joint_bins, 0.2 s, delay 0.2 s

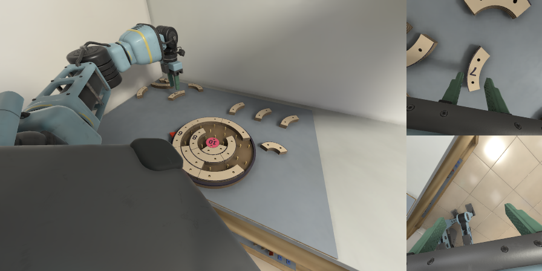R joints 152 74 -89 129 -68 105 -112, 376 -328 181, 0 0 -100, -17 -99 0, 110. L joints 132 73 -92 55 -90 94 -11, 499 680 71, 1 -1 -100, 10 -99 1, 40. Torso joints 268. Base. Head 52 47. Camera 205 63 408, 42 54 -73, 79 -62 0

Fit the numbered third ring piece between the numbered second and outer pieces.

128 128 128 128 128 128 128 255 125 127 128 126 129 125 127 92 128 128 128 128 128 128
